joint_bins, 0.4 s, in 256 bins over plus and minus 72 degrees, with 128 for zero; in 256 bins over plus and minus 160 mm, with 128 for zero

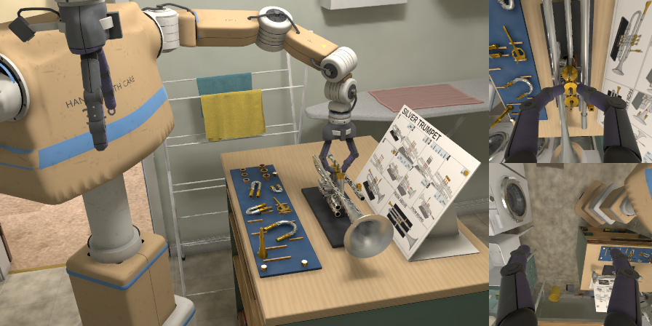R joints 163 27 -124 106 -84 61 28, 297 -259 568, 0 0 -100, -57 82 0, 126, tips 0 -74 146, 0 74 147. L joints 86 45 -115 60 -64 11 -39, 432 472 156, -1 0 -100, 84 54 0, 16, tips 0 17 144, 0 -16 145. Torso joints 717. Base. Camera 728 -716 784, -40 80 -44, 91 42 -6

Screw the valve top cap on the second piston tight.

128 128 128 128 128 128 128 255 128 128 128 128 128 128 133 127 117 132 135 132 80 2 128 132 130 128 124 131 128 128 128 128
